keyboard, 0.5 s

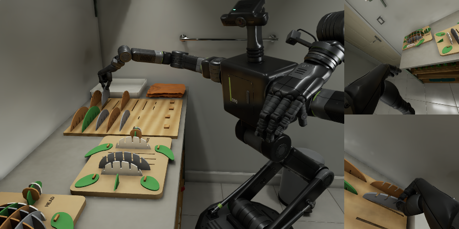R -374 449 1506, -9 100 1, -98 -9 17, 0, tips 15 37 125, 17 51 126, 7 43 69, -9 41 61, -21 40 55. L 231 252 544, 0 100 0, 90 0 43, 96, tips 15 12 123, 21 -106 124, 4 -106 125, -13 -107 122, -28 -104 102. Base. Camera 1362, 0 38 93, 100 1 0

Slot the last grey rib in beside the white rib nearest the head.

R> d29 r57 s82 i1 q13 j1
